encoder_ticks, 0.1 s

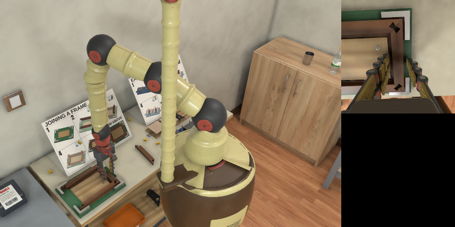R joints -45 59 4 115 2 2 22, 364 336 41, -1 0 -100, 35 -94 0, 38. Torso joints 421. Base. Camera -712 530 1299, 69 -34 -64, -42 -91 3
1535,2719,2091,3355,2075,2076,2303,38,421,0,0,2048

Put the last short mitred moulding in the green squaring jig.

1534,2706,2090,3363,2071,2082,2309,38,421,0,0,2048
